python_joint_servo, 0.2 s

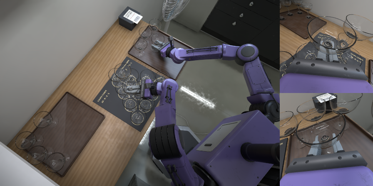R joints 97 36 57 82 6 40 91, 751 -207 37, 90 5 -42, 6 -100 0, 36. L joints 136 2 40 105 47 100 105, 568 158 143, 64 65 -42, 71 -70 0, 11. Torso joints 699. Base. Camera 353 324 910, 21 -24 -95, -63 -77 6
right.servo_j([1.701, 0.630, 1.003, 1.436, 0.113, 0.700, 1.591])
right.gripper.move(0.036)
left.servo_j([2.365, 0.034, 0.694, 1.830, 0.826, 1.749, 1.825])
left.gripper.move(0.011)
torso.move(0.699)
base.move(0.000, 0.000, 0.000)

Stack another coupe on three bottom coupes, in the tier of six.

right.servo_j([1.701, 0.629, 1.003, 1.434, 0.114, 0.700, 1.591])
right.gripper.move(0.000)
left.servo_j([2.365, 0.034, 0.693, 1.829, 0.826, 1.748, 1.825])
left.gripper.move(0.036)
